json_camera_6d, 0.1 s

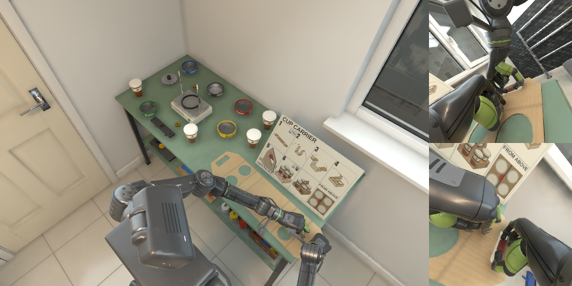R 419 447 1232, 1 59 80, 75 -53 38, 16, tips 17 25 107, 17 67 108, 6 45 65, -10 42 57, -22 41 52. L 383 403 1248, 55 66 50, -73 9 68, 0, tips 21 -44 80, 17 -48 125, 7 -44 75, -10 -40 66, -22 -38 60. Base. Camera 1266, -3 -59 -81
{"right": {"position": [0.419, 0.447, 1.232], "rotation": [-0.656, -0.602, 0.456, 0.755, -0.533, 0.381], "gripper": 0.016, "thumb": [0.017, 0.025, 0.107], "index": [0.017, 0.067, 0.108], "middle": [0.006, 0.045, 0.065], "ring": [-0.010, 0.042, 0.057], "little": [-0.022, 0.041, 0.052]}, "left": {"position": [0.383, 0.403, 1.248], "rotation": [-0.407, 0.742, -0.532, -0.728, 0.088, 0.680], "gripper": 0.000, "thumb": [0.021, -0.044, 0.080], "index": [0.017, -0.048, 0.125], "middle": [0.007, -0.044, 0.075], "ring": [-0.010, -0.040, 0.066], "little": [-0.022, -0.038, 0.060]}, "base": [0.000, 0.000, 0.000]}

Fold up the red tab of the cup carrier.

{"right": {"position": [0.420, 0.446, 1.229], "rotation": [-0.654, -0.603, 0.457, 0.756, -0.533, 0.381], "gripper": 0.013, "thumb": [0.017, 0.025, 0.106], "index": [0.018, 0.062, 0.106], "middle": [0.006, 0.045, 0.066], "ring": [-0.010, 0.041, 0.058], "little": [-0.021, 0.041, 0.052]}, "left": {"position": [0.381, 0.408, 1.258], "rotation": [-0.404, 0.746, -0.529, -0.738, 0.076, 0.670], "gripper": 0.000, "thumb": [0.021, -0.044, 0.081], "index": [0.020, -0.035, 0.119], "middle": [0.007, -0.044, 0.074], "ring": [-0.010, -0.040, 0.067], "little": [-0.022, -0.038, 0.060]}, "base": [0.000, 0.000, 0.000]}
